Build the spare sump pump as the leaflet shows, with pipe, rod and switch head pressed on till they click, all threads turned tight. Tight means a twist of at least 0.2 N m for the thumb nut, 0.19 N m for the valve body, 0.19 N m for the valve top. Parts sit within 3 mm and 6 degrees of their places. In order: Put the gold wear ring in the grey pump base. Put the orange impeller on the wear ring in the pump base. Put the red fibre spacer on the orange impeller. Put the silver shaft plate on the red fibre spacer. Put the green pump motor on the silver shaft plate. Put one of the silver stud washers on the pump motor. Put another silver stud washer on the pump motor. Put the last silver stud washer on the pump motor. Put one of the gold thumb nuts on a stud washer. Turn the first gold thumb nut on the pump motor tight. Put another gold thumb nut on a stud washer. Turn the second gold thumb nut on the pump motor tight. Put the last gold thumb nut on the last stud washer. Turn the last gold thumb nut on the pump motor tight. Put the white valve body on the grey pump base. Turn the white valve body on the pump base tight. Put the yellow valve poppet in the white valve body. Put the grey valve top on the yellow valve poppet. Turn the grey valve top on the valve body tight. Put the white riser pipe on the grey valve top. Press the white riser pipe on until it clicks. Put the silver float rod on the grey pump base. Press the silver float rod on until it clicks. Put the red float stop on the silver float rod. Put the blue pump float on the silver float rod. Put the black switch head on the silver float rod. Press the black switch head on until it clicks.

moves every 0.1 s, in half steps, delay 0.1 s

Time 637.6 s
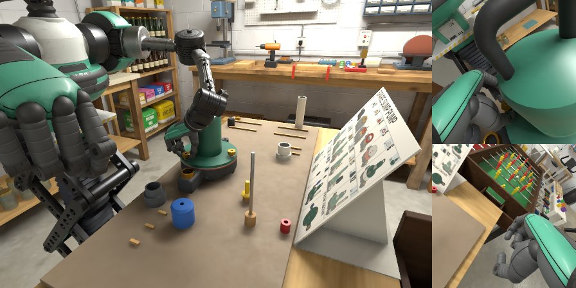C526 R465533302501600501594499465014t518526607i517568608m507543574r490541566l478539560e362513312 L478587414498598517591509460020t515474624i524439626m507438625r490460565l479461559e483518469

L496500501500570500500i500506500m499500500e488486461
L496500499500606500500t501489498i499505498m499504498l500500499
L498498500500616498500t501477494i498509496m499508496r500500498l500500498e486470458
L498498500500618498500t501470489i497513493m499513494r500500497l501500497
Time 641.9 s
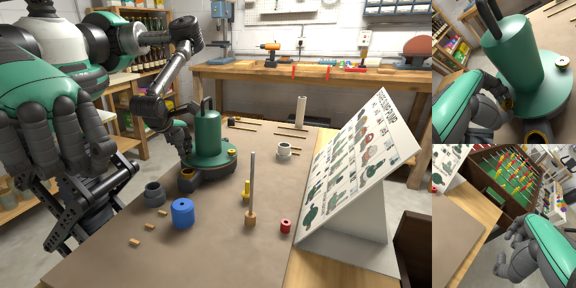C526 R465534302501600501594499465014t518526607i517568608m507543574r490541566l478539560e362513312 L477587415516598506488508401018t515473624i524439626m506441626r490460560l478460554e480509459

Lt501501500i500499500m500499500l501500501
Lt501501500i499498500m500499500r500500501
Lt501502500i499498500m500498500
Lt500504500i499494499m500491499r500500502l500500502
Lt500502500m500491499l500501503
Lt499499500i500497500m500494500r500500502l500501504
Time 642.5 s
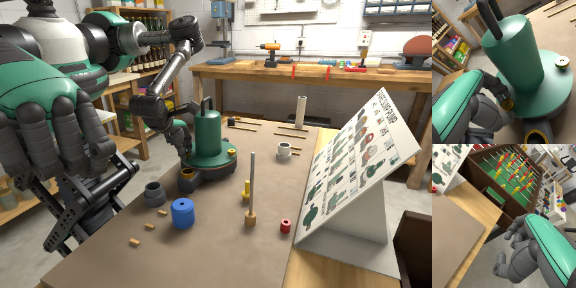C526 R465534302501600501594499465014t518526607i517568608m507543574r490541566l478539560e362513312 L477587414516598506488508401028t515476624i523433625m506433625r490460562l479461556e480509459

Lm500499500r500500502
L500500500500474500500i500501500r500500502
L502500498500428500500t500499500r500500502l500500501
L502500498500398500500e503534506
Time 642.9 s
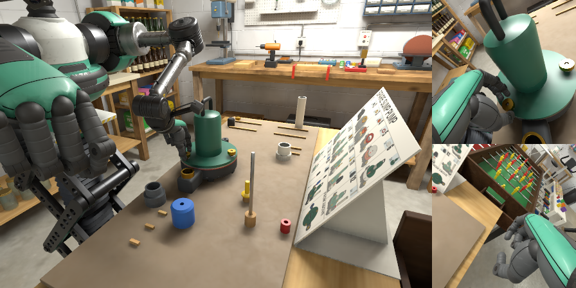C526 R465534302501600501594499465014t518526607i517568608m507543574r490541566l478539560e362513312 L477587414515598509503508400027t515474624i523433626m506432625r490460564l479461559e480509459

L502500498500388500500r500500501
L502500498498386500500i500505500m500504500e511524535
L502500500498386500500t500499500
L502500502498410500500i500505500m500504500
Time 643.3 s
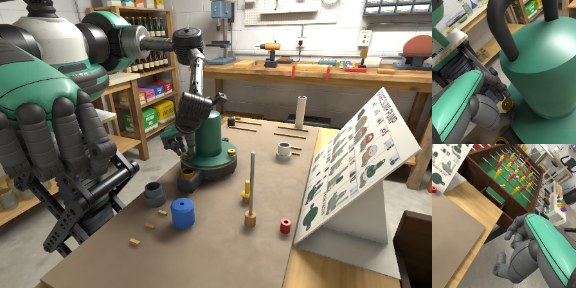C526 R465533302501600501594499465014t518526607i517568608m507543574r490541566l478539560e362513312 L477587414502598517583508444023t515474625i523436626m506435625r490460565l478461559e482517465

L502500502500454500500i500505500m500504500
L500500502500512500500i500505500m500504500e499492492
L496500501498570500500i500505500m500504500
L494500499500606500500i500501500m500505500e484480450
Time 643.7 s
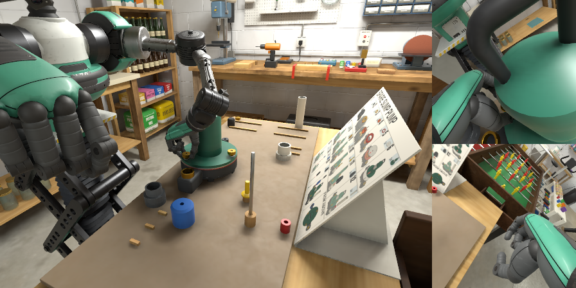C526 R465534302501600501594499465014t518526607i517568608m507543574r490541566l478539560e362513312 L477587414502599517581508441020t515475625i524440626m506439625r490460565l478461559e482517465

L496498501502616500500m500505500
L500498502502618498500m500505500e490468473
L501500504500618498500t501488497i499509497m500503498
L500500502500592500500t502477493i498515495m500508495r500500498l501499498
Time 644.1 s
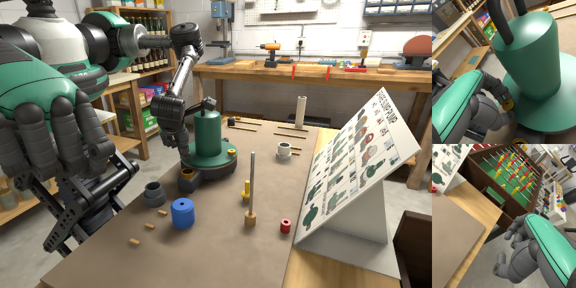C526 R465534302501600501594499465014t518526607i517568608m507543574r490541566l478539560e362513312 L477587414515598509507508401018t515474625i524439626m506442626r490460566l478461559e480511459

L502498500502544500500t503470489i497519493m500512493r500500497
Lt502474492i496516494m500510495l501499497
Lt502479493i496514495m499508496r500500497
L500498498500500500500t504476492i496515494m499510495r500500497l500500498
